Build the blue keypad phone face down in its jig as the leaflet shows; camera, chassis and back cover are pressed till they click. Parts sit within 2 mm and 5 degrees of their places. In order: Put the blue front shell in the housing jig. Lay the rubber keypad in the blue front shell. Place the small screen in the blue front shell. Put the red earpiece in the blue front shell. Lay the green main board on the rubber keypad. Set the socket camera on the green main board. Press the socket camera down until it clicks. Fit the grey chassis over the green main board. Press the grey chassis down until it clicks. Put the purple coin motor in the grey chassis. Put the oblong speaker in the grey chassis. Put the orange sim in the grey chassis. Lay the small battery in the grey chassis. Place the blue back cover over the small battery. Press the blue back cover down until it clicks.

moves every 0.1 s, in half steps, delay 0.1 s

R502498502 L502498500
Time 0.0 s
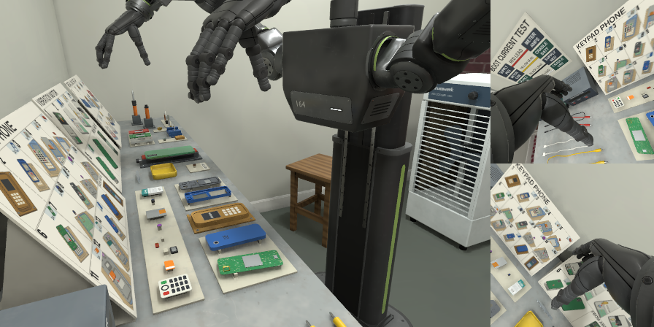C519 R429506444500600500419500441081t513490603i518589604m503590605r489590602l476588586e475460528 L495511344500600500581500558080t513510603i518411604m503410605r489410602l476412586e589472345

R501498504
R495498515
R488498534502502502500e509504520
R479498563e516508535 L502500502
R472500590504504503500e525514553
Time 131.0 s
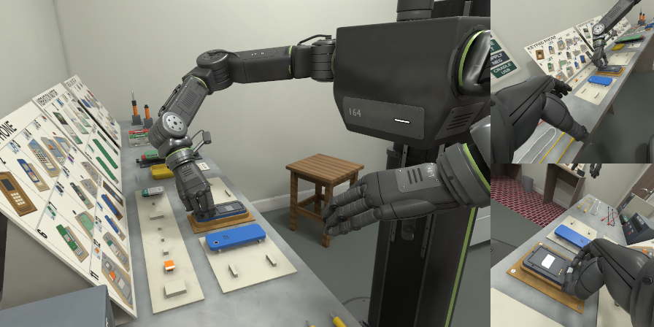C519 R478584402526596510535500406006t515525590i515552591m505536558r492534551l483534546e479514483 L537554335487591540597521485080t513510603i518411604m503410605r489410602l476412586e638510303

hold
hold
hold
hold
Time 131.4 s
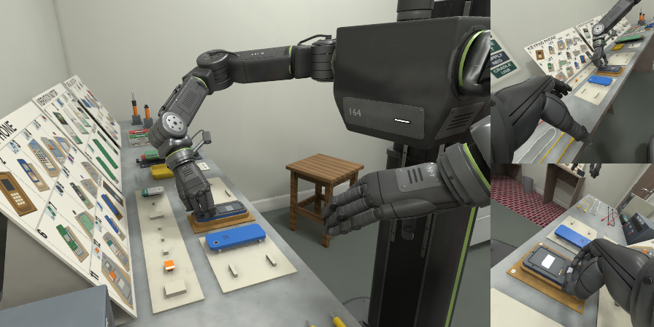C519 R478584402527596510535500406006t515525590i515552591m505536558r492534551l483534546e479514483 L537554335487591540597521485080t513510603i518411604m503410605r489410602l476412586e638510303

R500498502501496496500
R500500502502494490500
R500500502502494490500
hold
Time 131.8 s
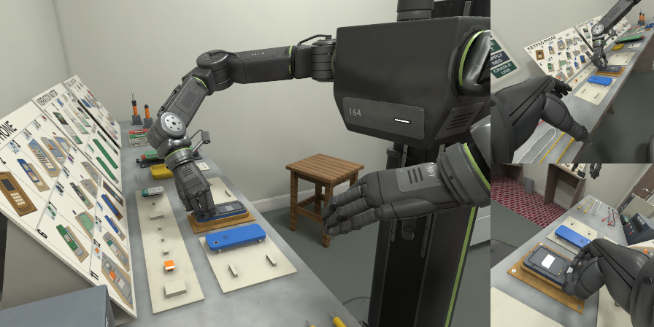C519 R478584402528595511536500407006t515525590i515552591m505536558r492534551l483534546e478515482 L537554335487591540597521485080t513510603i518411604m503410605r489410602l476412586e638510303

hold
hold
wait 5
Rt500501500i500499500
Rt499500500i500499500
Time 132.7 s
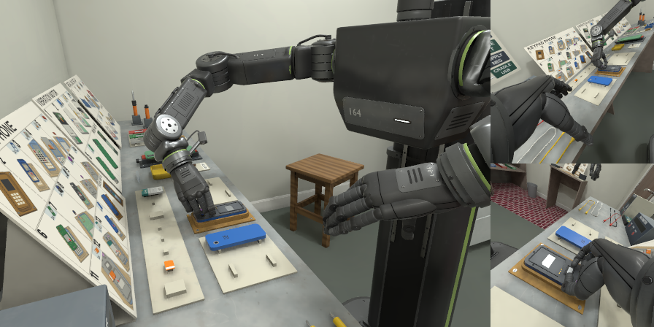C519 R478584402531594512538499407006t515525590i515552591m505536558r492534551l483534546e478515481 L537554335487591540597521485080t513510603i518411604m503410605r489410602l476412586e638510303

Rt500499500i500501500
Rt500498500i500502500
Rt500497500i500503500
Rt499496500i499506500m500500502r500500502l500500501
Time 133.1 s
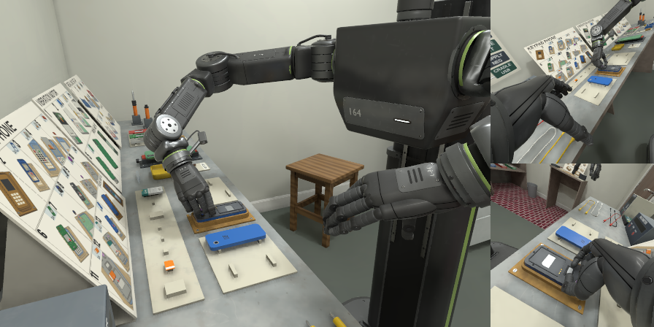C519 R478584402531594512538499407007t515524590i515552592m505536558r492534551l483534546e478515481 L537554335487591540597521485080t513510603i518411604m503410605r489410602l476412586e638510303

Rm500500503
Rm500500504r500500503
Rl500500501
Rl500500501
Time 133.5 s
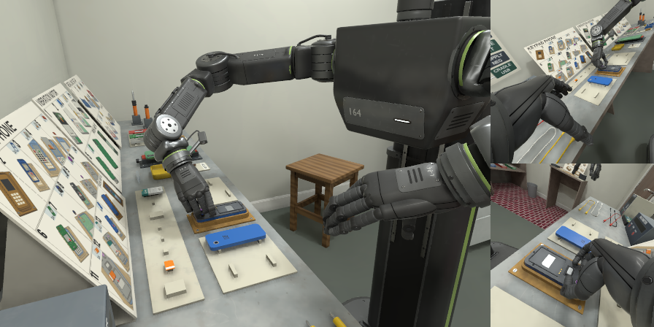C519 R478584402531594512538499407014t514521590i514558592m505536560r492534553l482534547e478515481 L537554335487591540597521485080t513510603i518411604m503410605r489410602l476412586e638510303

R500496500r500500501l500500501
R500492500m500500501l500500501
R502484500
R502476502
R502472502l500499501
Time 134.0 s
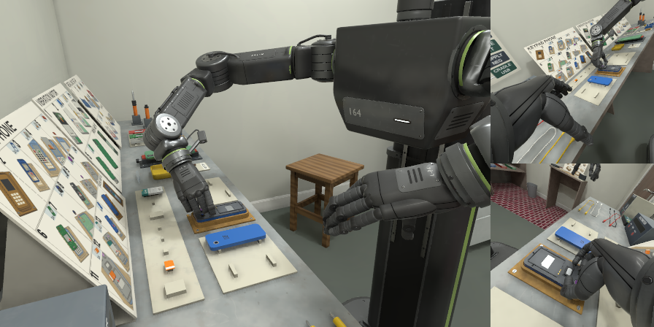C519 R477583402531594512538499407014t514521590i514558592m505536562r492534555l482534549e478515481 L537554335487591540597521485080t513510603i518411604m503410605r489410602l476412586e638510303

R502474502
R502480500
Rr500500501
hold
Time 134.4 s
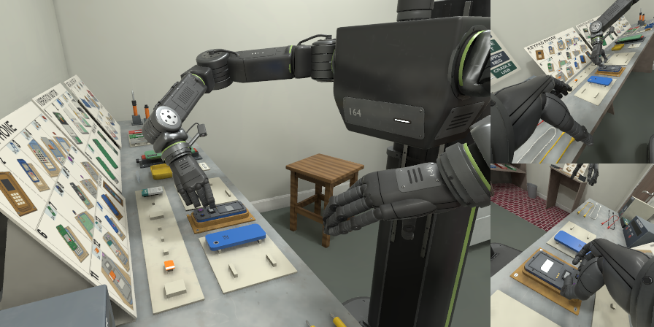C519 R478579402530595512538499407014t514521590i514558592m505536563r492534555l482533550e478513482 L537554335487591540597521485080t513510603i518411604m503410605r489410602l476412586e638510303

hold
hold
R496490487499500504500t500495500i500504500e495488483
R490482468499500508500
R482482442496500513500
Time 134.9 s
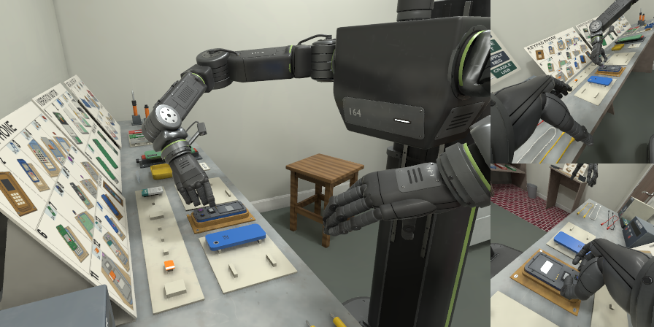C519 R477578401530595512538499407015t514520590i514559592m505536563r492534556l482533550e478513482 L537554335487591540597521485080t513510603i518411604m503410605r489410602l476412586e638510303

R478488421493500517500t500499500
R472494406492502521500
R470496395490502523500
R467496388490502525500e496500406
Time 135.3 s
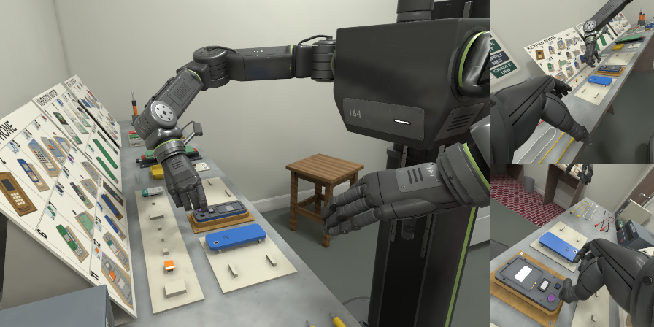C519 R474576391523597509538500407021t514516590i514562592m505536563r492534556l482533550e477511473 L537554335487591540597521485080t513510603i518411604m503410605r489410602l476412586e638510303

R467500387489502527500e501502403
R470510393490502525500e506506408
R472520404490504523500e510512412
R477526423493502519500
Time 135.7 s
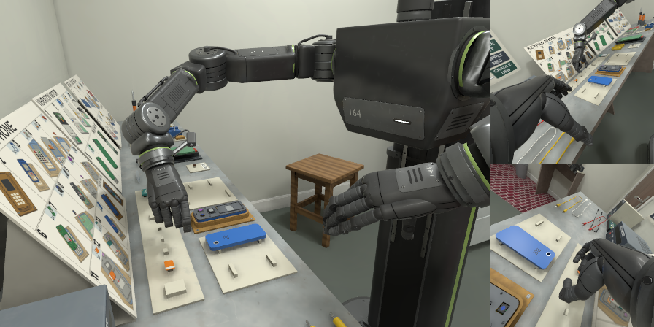C519 R468576373510599504537500407020t514516590i514562592m505536563r492534556l482533550e476512458 L537554335487591540597521485080t513510603i518411604m503410605r489410602l476412586e638510303

R482526440493502515500
R489520459494502511500
R492514474
hold
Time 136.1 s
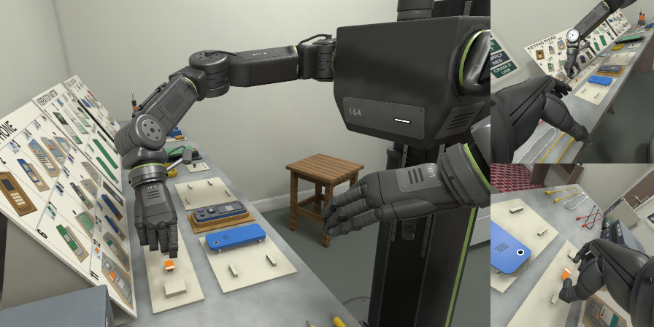C519 R464581361502600501536500407020t514516590i514562592m505536563r492534556l482533550e478514448 L537554335487591540597521485080t513510603i518411604m503410605r489410602l476412586e638510303

hold
R500500500500500502500
hold
R502498502
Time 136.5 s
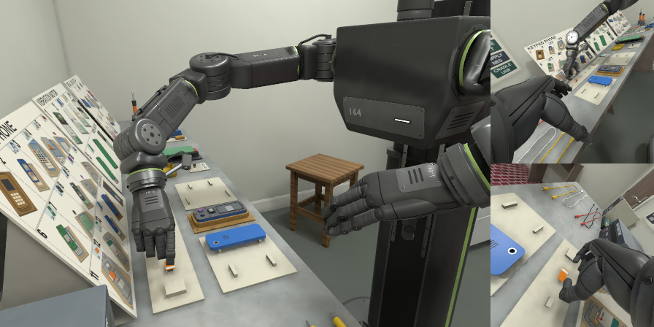C519 R464582359501600500536500407020t514516590i514562592m505536563r492534556l482533550e478515446 L537554335487591540597521485080t513510603i518411604m503410605r489410602l476412586e638510303

hold
hold
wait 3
R499508504
R499518504
